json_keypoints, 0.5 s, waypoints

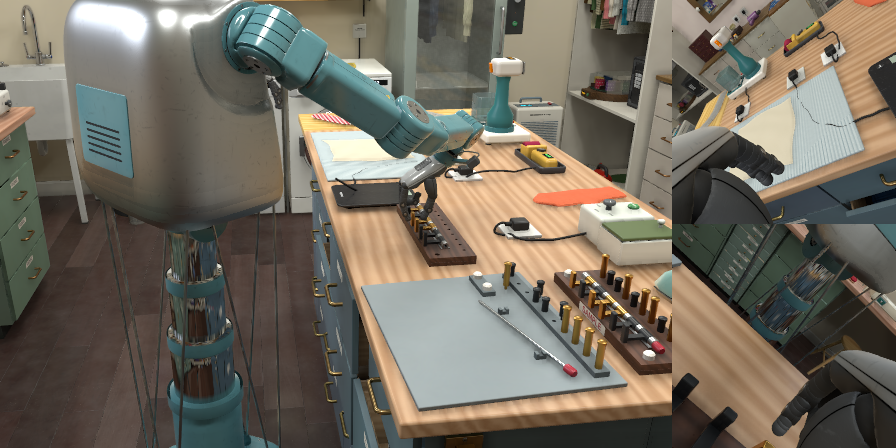R 438 -260 61, 0 0 -100, -75 66 0, 10, tips 15 29 124, 16 65 125, 6 43 72. L 479 324 221, 0 0 -100, -97 26 0, 96, tips 15 12 123, 21 -106 124, 4 -106 125. Base. Camera -756 -1136 632, 67 64 -37, 69 -73 0
{"right": {"points": [437.7, -259.8, 181.1, 449.0, -269.5, 61.1, 426.5, -249.9, 61.1], "thumb": [15.0, 29.1, 124.0], "index": [15.7, 64.7, 125.4], "middle": [6.2, 43.1, 72.1]}, "left": {"points": [479.3, 324.0, 341.2, 423.4, 339.2, 221.2, 535.5, 309.6, 221.2], "thumb": [15.2, 11.9, 123.1], "index": [21.2, -105.6, 124.3], "middle": [4.1, -106.2, 125.3]}, "base": [0.0, 0.0, 0.000]}

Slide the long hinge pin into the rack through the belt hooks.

{"right": {"points": [437.6, -260.2, 246.0, 462.6, -282.0, 126.0, 412.7, -238.4, 126.0], "thumb": [14.9, 4.2, 124.1], "index": [14.9, 89.1, 125.6], "middle": [6.2, 43.2, 74.5]}, "left": {"points": [479.1, 323.9, 341.3, 423.2, 339.1, 221.3, 535.4, 309.5, 221.3]}, "base": [0.1, 0.1, 0.000]}
